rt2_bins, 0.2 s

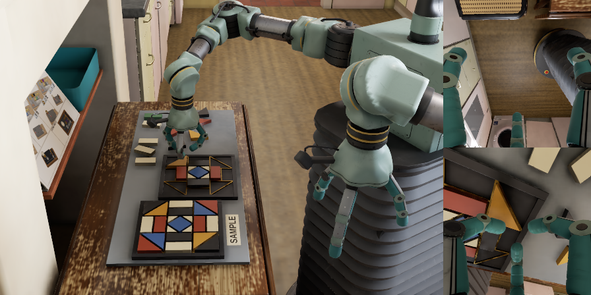R 421 -417 794, 0 0 -100, -61 -79 0, 35, tips 0 -26 133, 22 12 133, -22 12 132. L 466 275 1052, 0 0 -100, 0 -100 0, 142, tips 0 82 147, 71 -41 147, -71 -41 147. Base. Camera 1002 745 1600, -44 -73 -52, -86 51 1

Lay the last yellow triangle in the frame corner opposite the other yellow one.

0 101 99 127 128 128 169 192 128 128 128 128 128 128 128 128 128 128 128 128 128 128 128 0 128 128 128 128 128 128 128 128 128 128 128 128
